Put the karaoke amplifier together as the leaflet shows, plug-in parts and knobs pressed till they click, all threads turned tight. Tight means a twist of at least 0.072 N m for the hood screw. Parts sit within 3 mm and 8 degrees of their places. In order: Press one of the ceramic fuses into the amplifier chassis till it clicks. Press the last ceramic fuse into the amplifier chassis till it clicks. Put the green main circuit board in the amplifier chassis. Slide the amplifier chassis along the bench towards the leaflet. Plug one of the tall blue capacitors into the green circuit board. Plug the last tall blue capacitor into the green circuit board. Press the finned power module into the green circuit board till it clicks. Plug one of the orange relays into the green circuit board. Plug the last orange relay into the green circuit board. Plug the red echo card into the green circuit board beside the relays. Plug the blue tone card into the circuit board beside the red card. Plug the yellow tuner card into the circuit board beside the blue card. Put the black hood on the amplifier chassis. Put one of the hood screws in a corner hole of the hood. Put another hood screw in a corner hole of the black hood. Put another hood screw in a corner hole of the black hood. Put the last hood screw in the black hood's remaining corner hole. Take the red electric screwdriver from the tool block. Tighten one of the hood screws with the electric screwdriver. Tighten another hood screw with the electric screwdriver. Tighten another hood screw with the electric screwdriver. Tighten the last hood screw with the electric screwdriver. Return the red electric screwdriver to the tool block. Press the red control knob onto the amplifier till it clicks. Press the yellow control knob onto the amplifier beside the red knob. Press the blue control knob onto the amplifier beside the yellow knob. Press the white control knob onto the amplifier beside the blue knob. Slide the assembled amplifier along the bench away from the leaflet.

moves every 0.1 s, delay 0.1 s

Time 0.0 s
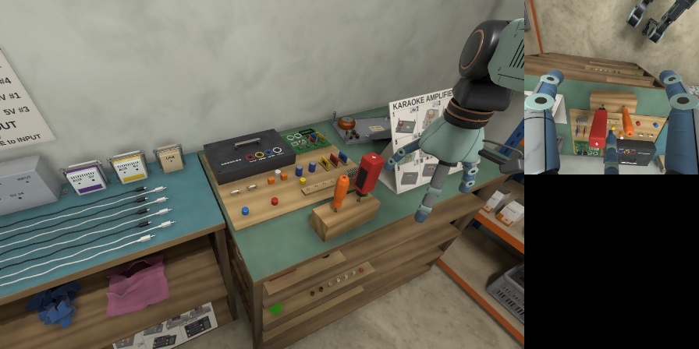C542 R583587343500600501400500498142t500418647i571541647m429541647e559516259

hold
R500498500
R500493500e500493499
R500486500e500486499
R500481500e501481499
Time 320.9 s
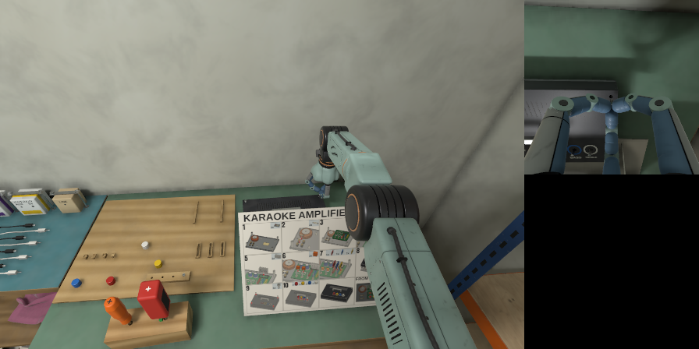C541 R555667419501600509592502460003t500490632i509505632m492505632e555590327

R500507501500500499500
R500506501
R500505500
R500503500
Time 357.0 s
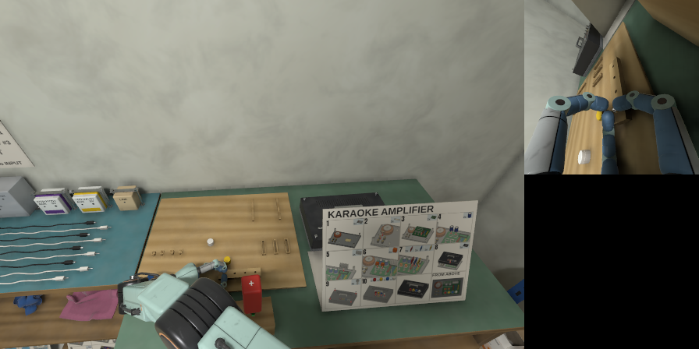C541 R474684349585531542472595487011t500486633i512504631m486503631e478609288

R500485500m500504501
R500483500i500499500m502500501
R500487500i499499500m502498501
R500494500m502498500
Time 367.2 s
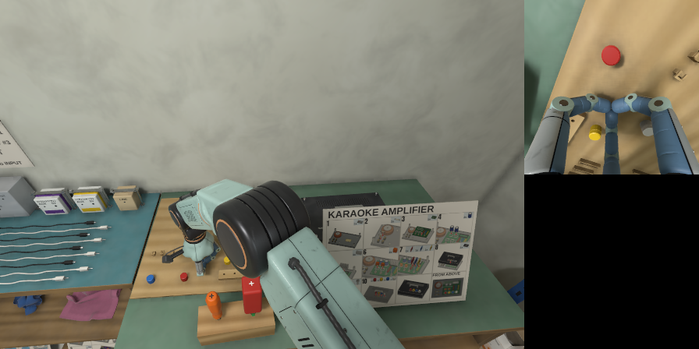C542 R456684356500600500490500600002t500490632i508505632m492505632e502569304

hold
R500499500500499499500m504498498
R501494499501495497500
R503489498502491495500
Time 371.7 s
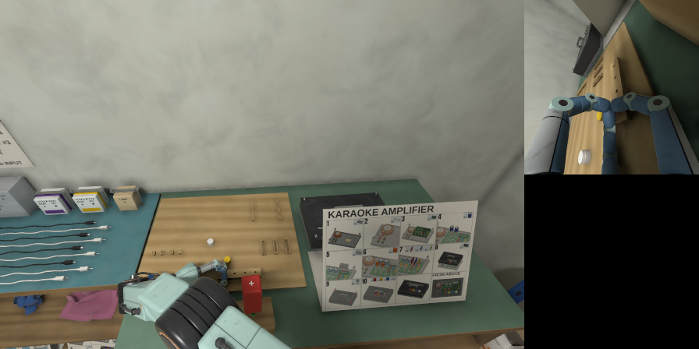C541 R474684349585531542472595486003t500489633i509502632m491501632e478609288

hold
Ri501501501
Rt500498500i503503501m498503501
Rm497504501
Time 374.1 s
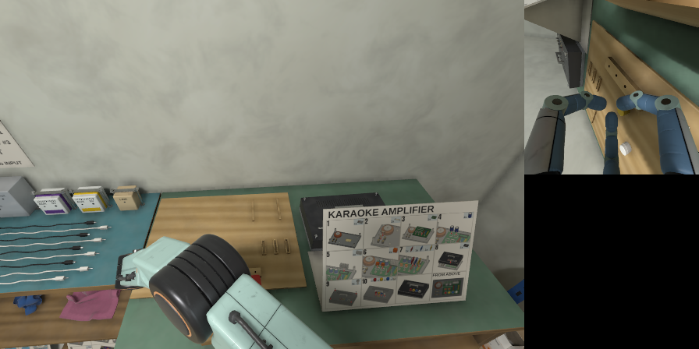C542 R474675349570563534429565525017t500483633i514508632m486508632e486576292

R501496501511526531500
R501497501509527529500
R501497501506529529500
R501498500504530527500
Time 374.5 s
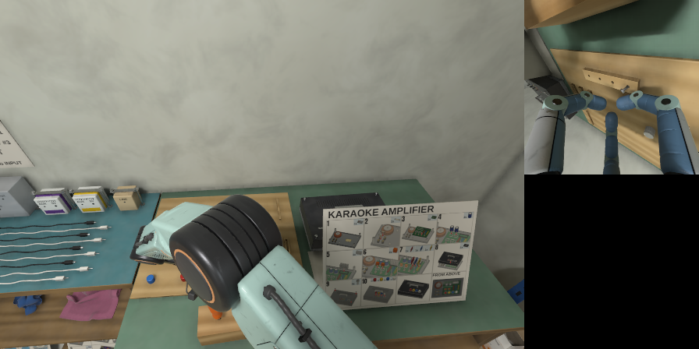C542 R473674349547585523426524563017t500483633i514508632m486508632e496561294

R500498500502532526500
R500499501500532525500
R501499501497531522500
R501499501496528520500
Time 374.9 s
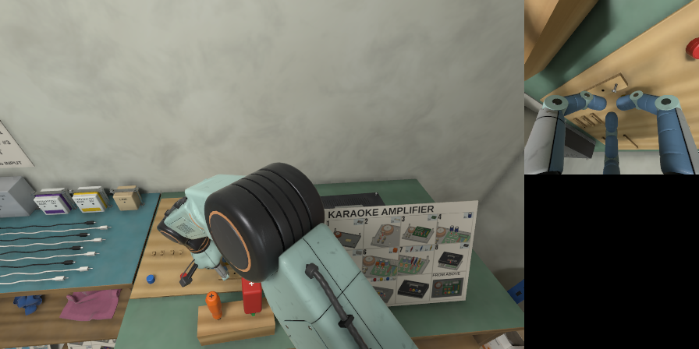C542 R472674348516598507465498594017t500483633i514508632m486508632e507553297

R500500501496522515500
R500501500496516510500
R500507500497508505500
R501511500
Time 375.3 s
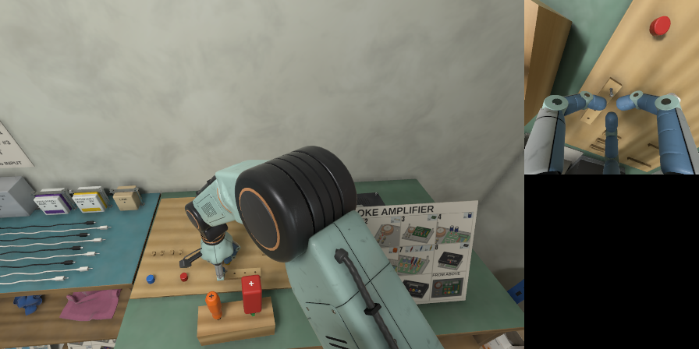C542 R472674348501600501490499599017t500483633i514508632m486508632e512552300

R501508500
hold
hold
R502511502500496500500
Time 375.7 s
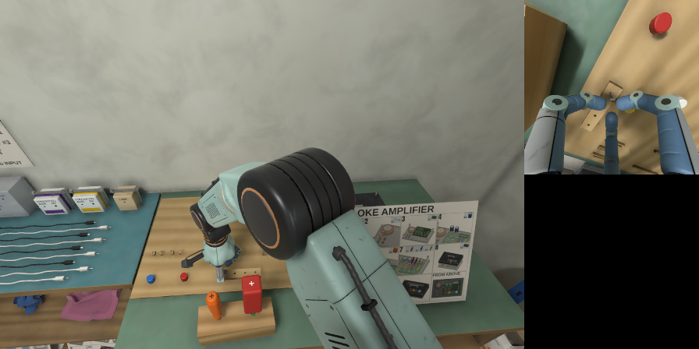C542 R472677348500600500490500600017t500483633i514508632m486508632e512553300

R503521504500493500500
R502521504
R501515502500498501500
R500509499
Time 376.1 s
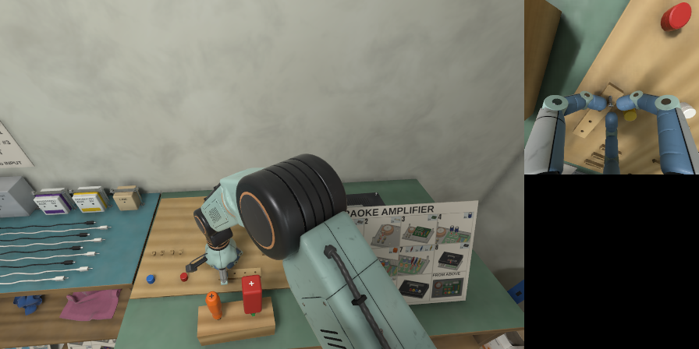C542 R473684350500600500484500599017t500483633i514508632m486508632e511558303

R499504499
R499502499
R499500499
R498499498
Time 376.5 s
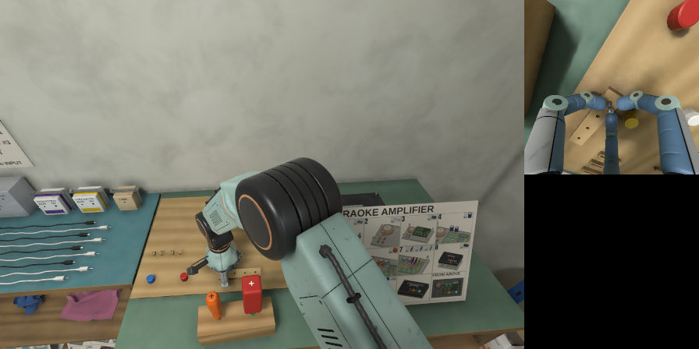C542 R473686350500600500483500599017t500483633i514508632m486508632e510559304

hold
R499499499
R499498499
R498498498
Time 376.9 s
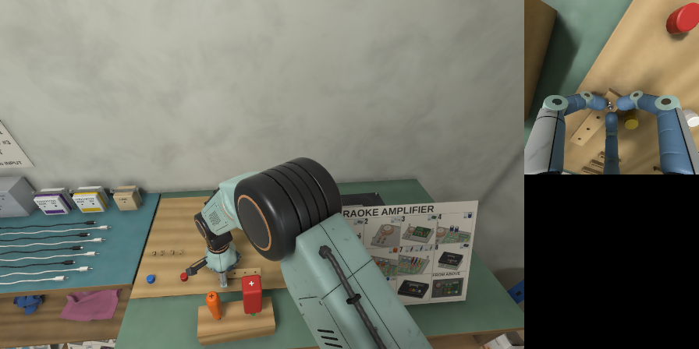C542 R472685349500600500483500599017t500483633i514508632m486508632e510558303

R498498498
R498498499
R499499499
R499499499
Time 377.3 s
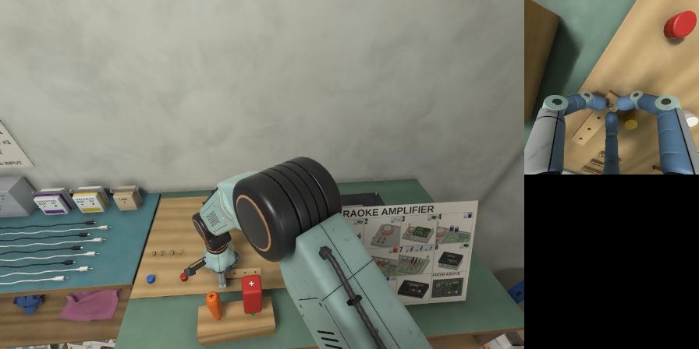C542 R471685348500600500483500599017t500483633i514508632m486508632e510558303

R498499499
hold
hold
hold
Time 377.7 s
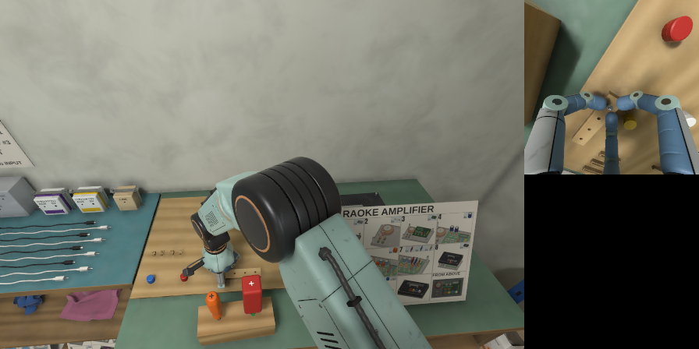C542 R471684348500600500483500599017t500483633i514508632m486508632e509558303

R502501500t500501500i499500500
R504503501
R503503501
R501503500
hold
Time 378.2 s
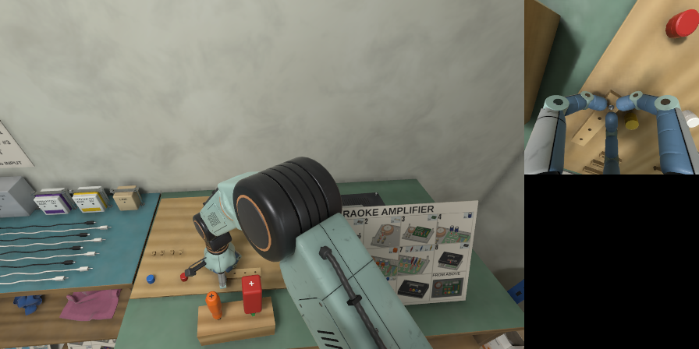C542 R472685348499600500483500599016t500484633i514508632m486508632e510558303

R500501500
hold
hold
Rt500505500i496498500m504498500
hold
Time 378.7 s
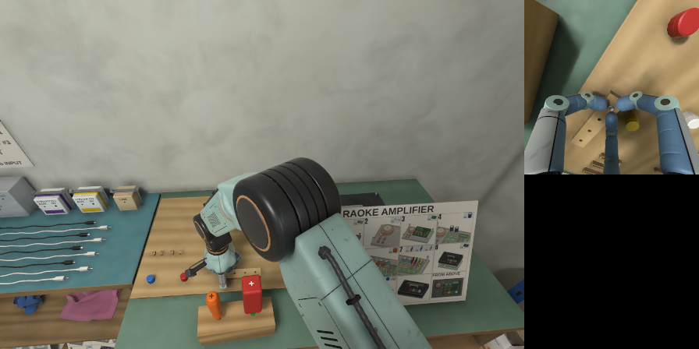C542 R472686348500600500483500599014t500485633i513508632m486508632e510559303

Rt500505500i496498500m504498500
Rt500505500i496497500m504497500
Rt500505500i496497500m504497500
Rt500500499i499499499m501499499
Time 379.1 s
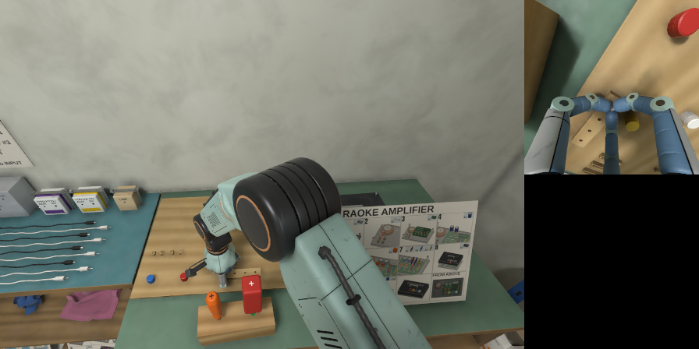C542 R472686348499600500483500599005t500491634i509505633m490506634e510559303

Rt500500498i499499498m502499498
hold
hold
Ri499500499
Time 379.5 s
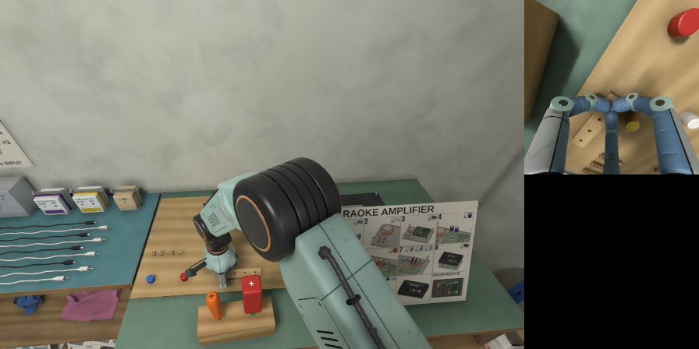C542 R472686348500600500483500599006t500490632i510505632m490506633e510559303

hold
hold
R500497500
R500494500
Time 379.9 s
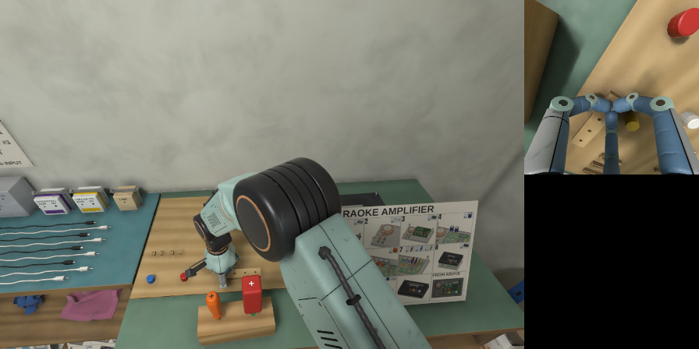C542 R472685348500600500483500599006t500490632i510506632m490506633e510558303

R500492500
R500492500
R500492500
R499491500
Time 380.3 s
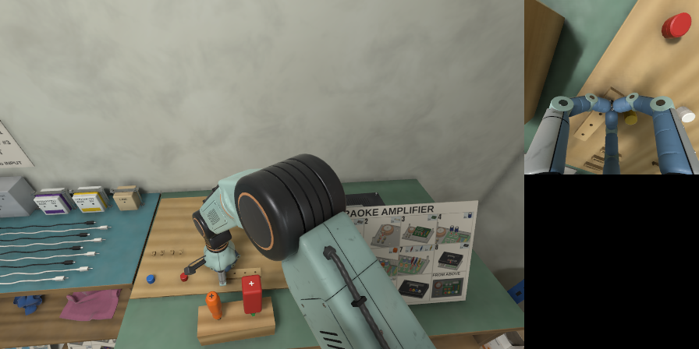C542 R472682348499600500483500599006t500490632i510506632m490506633e511556302

R499494500
R500498500i499499500
hold
Rt500504501i497498501m503498501
R500499500i497498501
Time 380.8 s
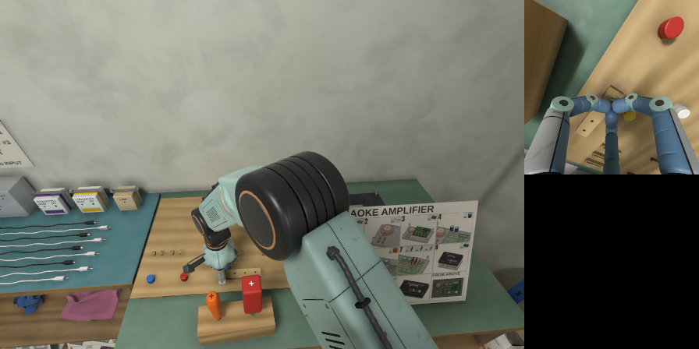C542 R472680348499600500483500599003t500491632i508505632m492505632e511555301

R500496500500502500500t500504501i496498501m504498501
R500493500500505500500t500501499i498499499m502499499
R500494500500513499500t500498499i501500499m499500499
R499497500500521499500t500494499i505503499m495503499
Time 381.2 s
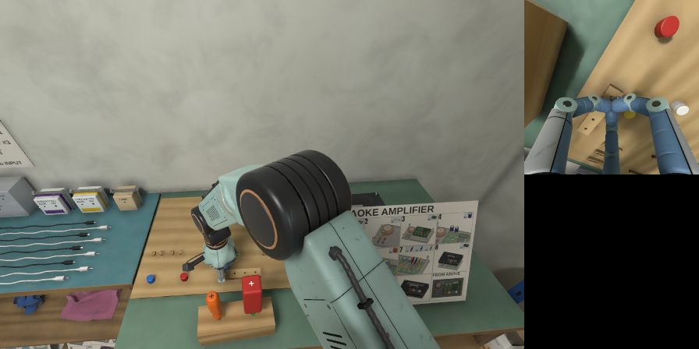C542 R472678348500600500489500599000t500492634i507504634m493504634e511554301

R499498501500529500500t500491499i507504499m493504499
R499498501500535500500
R499498501500539500500m496502500
R499499500501540500500i502501500m498501500
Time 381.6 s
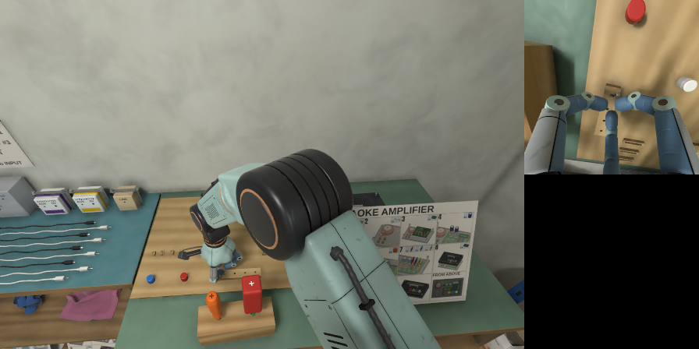C542 R471677348500600500535500594015t500484632i513508633m487508633e511554301

R499499500501541500500
R499499500500541500500
R499499501500540500500
R499499501500541499500
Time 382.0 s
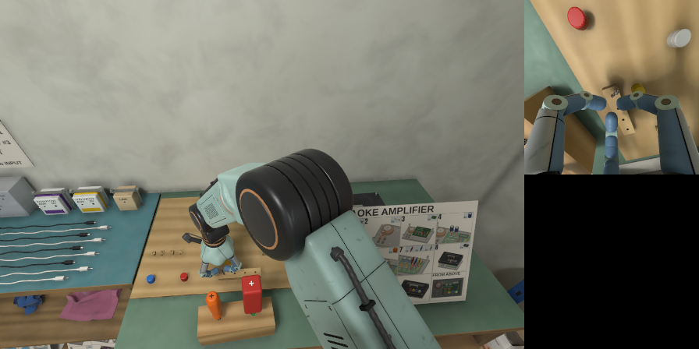C542 R471677349500600500587500549018t500483632i515508633m485508633e511553301

R499499501500541499500
R499500500501540500500
R499500500501541500500
R498499501500540500500
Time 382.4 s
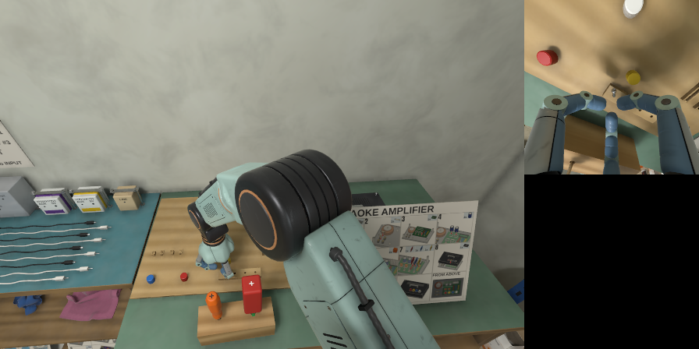C542 R471677349500600500600500496018t500483632i515508633m485508633e511554300

R499500501500536500500
R499501500500532500500
R499500500500524500500
R499500500500516500500
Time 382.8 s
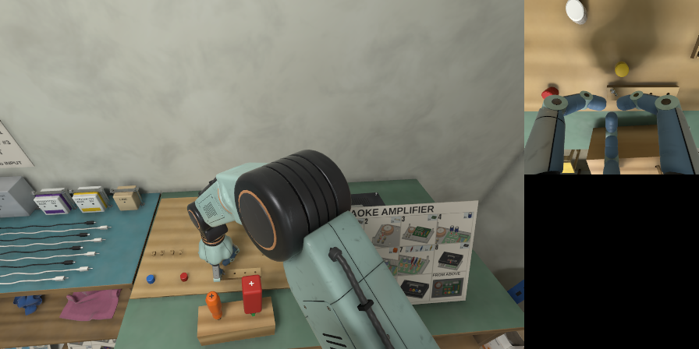C542 R470676349500600500583500444018t500483632i515508633m485508633e511554301

R500500500500508500500
hold
hold
R501508503
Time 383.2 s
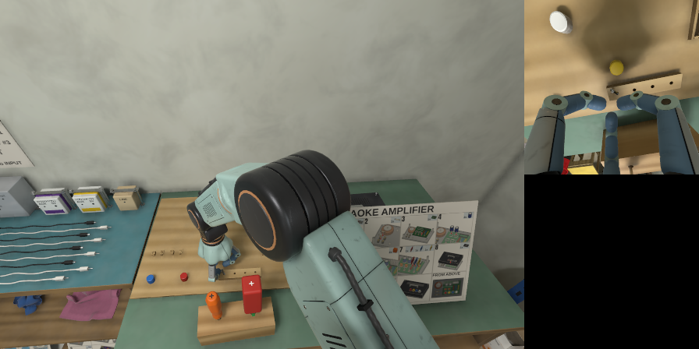C542 R470676349500600500578500438018t500483632i515508633m485508633e511554301

R501515506
R501518505
R501516502
R501512500
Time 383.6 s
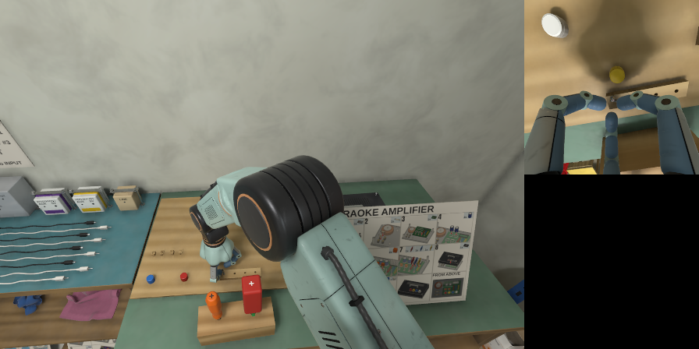C542 R470683351500600500579500438018t500483632i515508633m485508633e510559303

R500508500
hold
hold
R500500500
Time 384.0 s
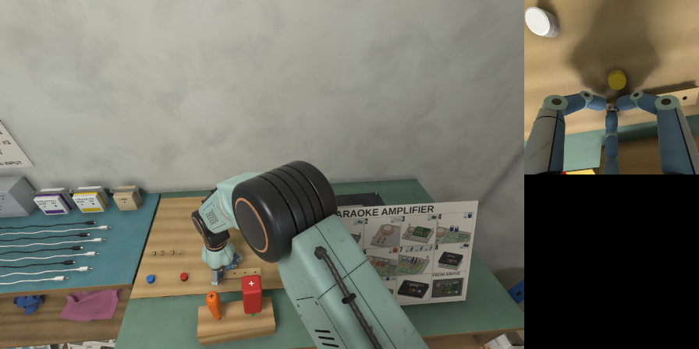C542 R470686351500600500579500438018t500483632i515508633m485508633e509560304

hold
Rt500505500i496498500m504498500
hold
Rt500505500i496498500m504497500
Rt500504500i495497500m505497500
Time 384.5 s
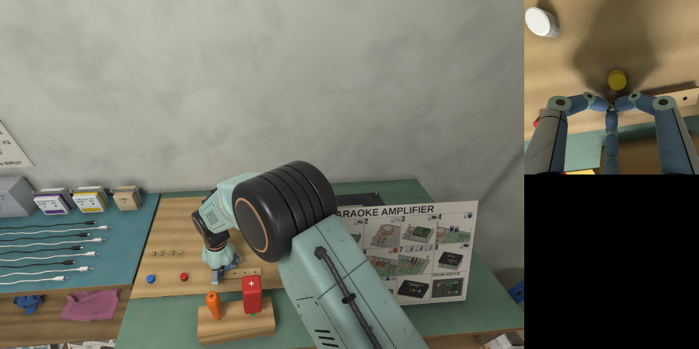C542 R470686351500600500579500438009t500488632i511507633m489506633e509560304

Rt500504500
Rt500504500i495497500m505498500
Rt500500499i499499499m502499499
Rt500502498i496498496m504497496
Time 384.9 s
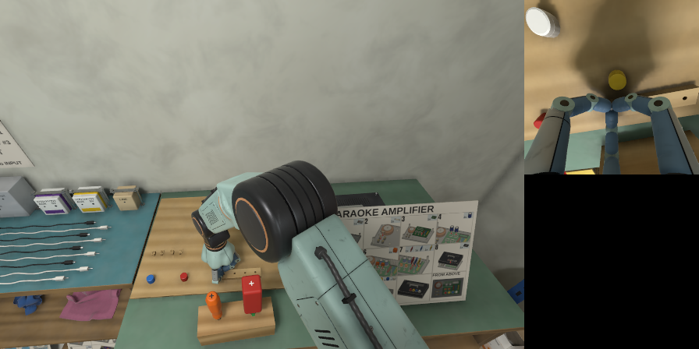C541 R470685351500600500579500438003t500490633i508505634m492505634e509560304

Rt500503497i495497495m505497495
Ri496498497
Rm503498498
Rm503498498
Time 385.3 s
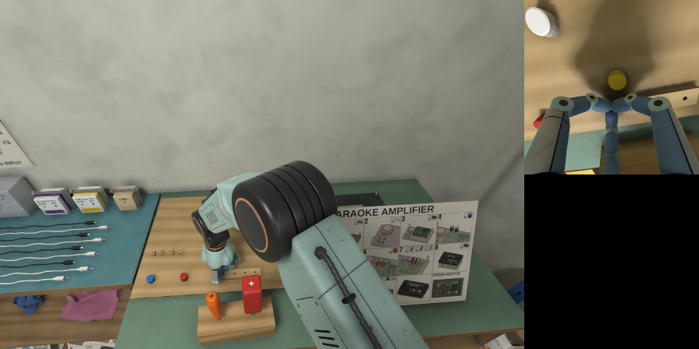C542 R470686351500600500579500438002t500490632i508504632m493504632e509560304

hold
R500499500
R500496500
R500493500
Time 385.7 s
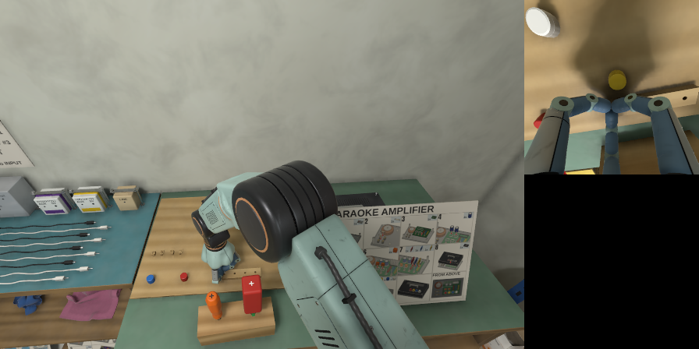C542 R470685351500600500579500438002t500490632i508504632m492504632e509560304

R500491500
R500491500
hold
hold
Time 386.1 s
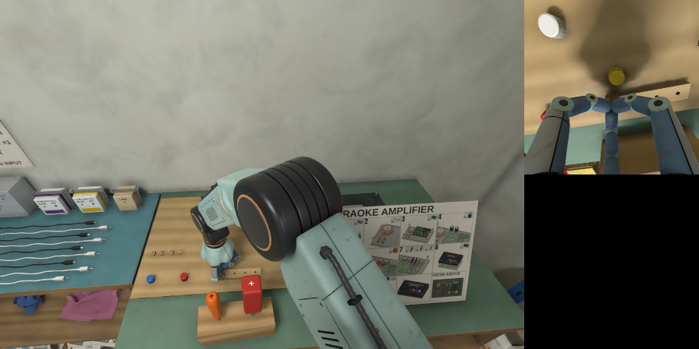C542 R470682351500600500579500438002t500490632i508504632m492504632e510558303

R500500500
hold
R500500500500499500500
R500500500500492500500i497498498m502497498
R500499500500483500500
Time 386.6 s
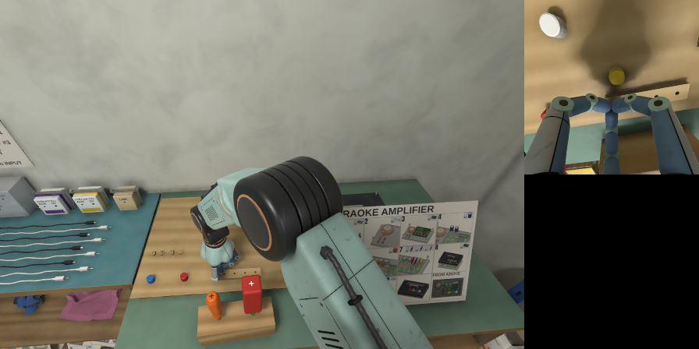C542 R470682351500600500582500442002t500490632i508504632m492504632e510558303

R500499500500476500500
R500499500500471500500
R500499500500469500500
R500498500500469500500
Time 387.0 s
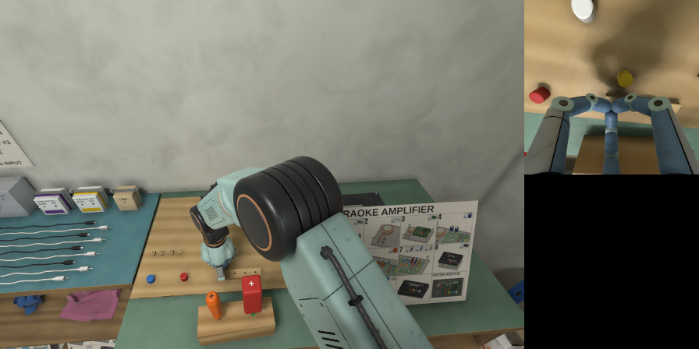C542 R470681351500600500598500480002t500490632i508504632m492504632e510558303

R500499500500469500500
R500499500500469500500
R500499500499469500500
R500499500499469500500
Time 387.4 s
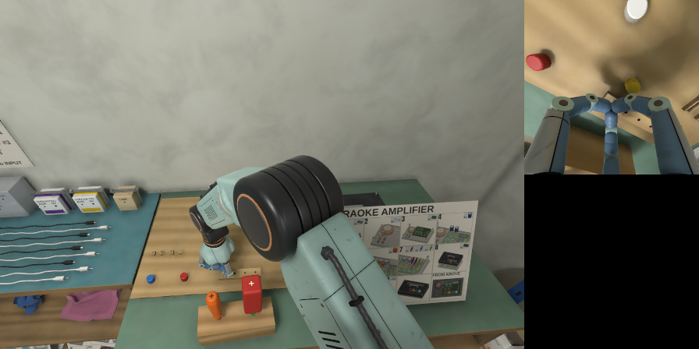C542 R470680351500600500596500528002t500490632i508504632m492504632e510557302

R500499500500469500500
R500499500500469501500
R500499500500469501500
R500499500500469500500
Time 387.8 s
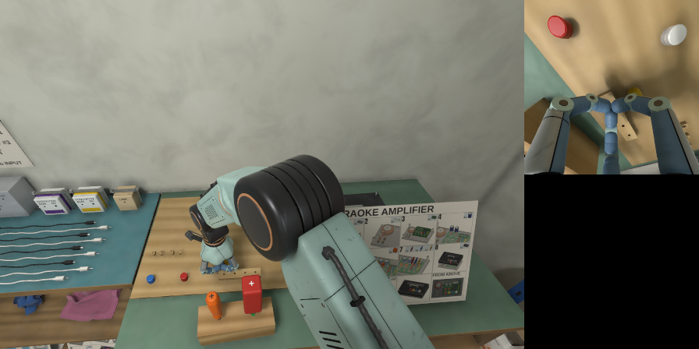C542 R470680351500600500573500569002t500490632i508504632m492504632e510557302

R500499500500469500500
R500499500499469500500
R501498500499469500500
R500499500500468500500t500504497i498498498
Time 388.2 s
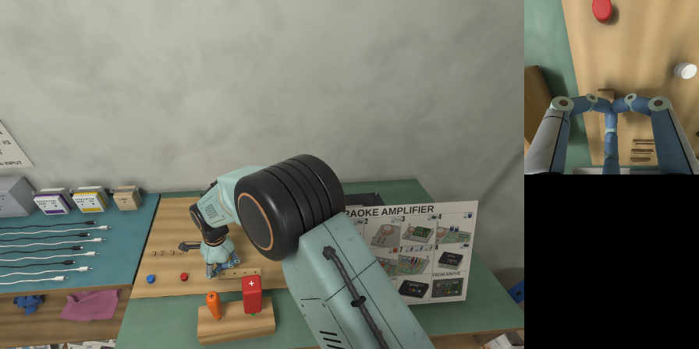C542 R470679351500600500533500594002t500490632i508504632m492504632e510557302

R500499500500468500500
R500499500500469500500
R500498501500469500500
R500499500500469500500
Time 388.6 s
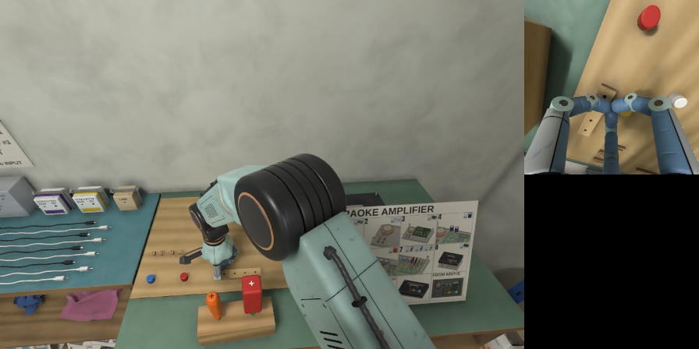C542 R470679351500600500486500599002t500490632i508504632m492504632e510556302

R500499500500469500500
R500499500499468500500
R500498500499469500500
R500499500500470500500
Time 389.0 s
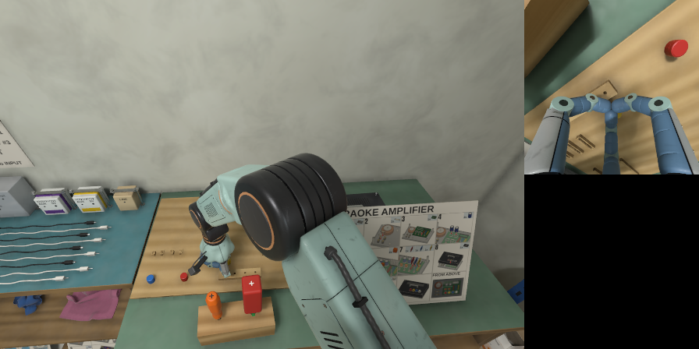C542 R470678351500600500442500581002t500490632i508504632m492504632e510556302

R500499500500475500500
R500499500500482499500
R500499499502486495500
R500500498504487489500
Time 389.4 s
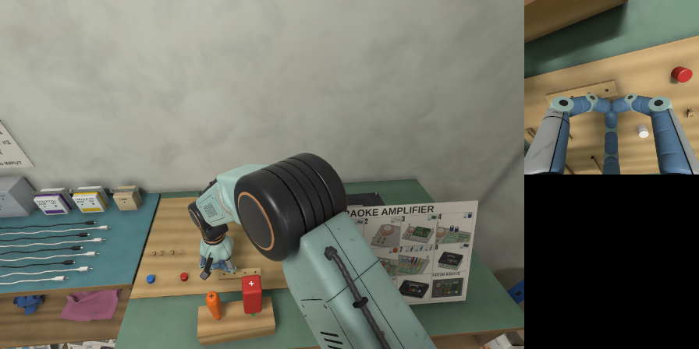C542 R471678351503600502420502560002t500490632i508504632m492504632e509556301

R500500498506484483500
R500501499506481479500
R500502498505480476500
R500502498504481475500
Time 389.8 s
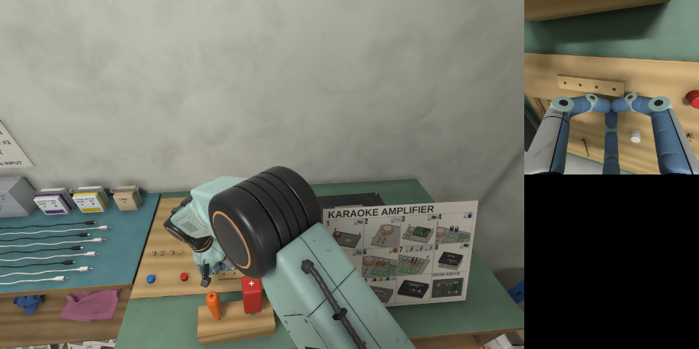C542 R472678350530594514410523537002t500490632i508504632m492504632e500561298

R500502498503481475500
R500502498501481474500
R500502498500483473500
R500503498499484472500
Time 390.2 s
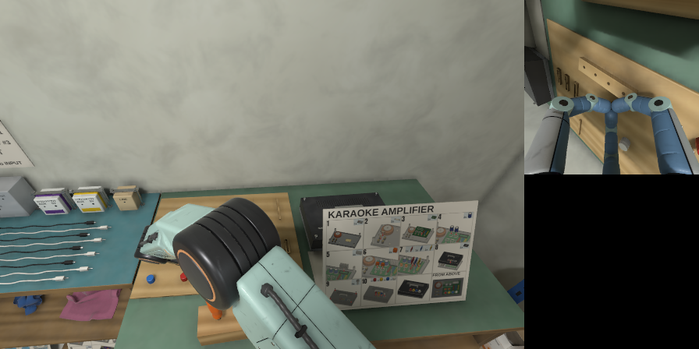C542 R473679350560574529421560511002t500491632i508504632m492504632e489573294

R500504498497486472500
R501505497496487471500
R501505497495488471500
R501506498495490472500
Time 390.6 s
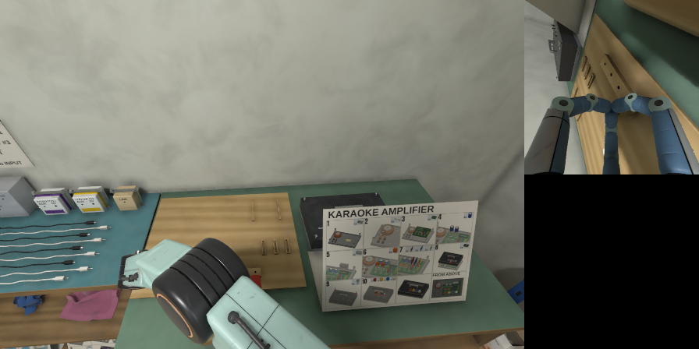C542 R474679349578550537448585494002t500491632i508504632m492504632e481592291

R501506498496493477500
R502506498496496484500
R501504499498498491500
hold
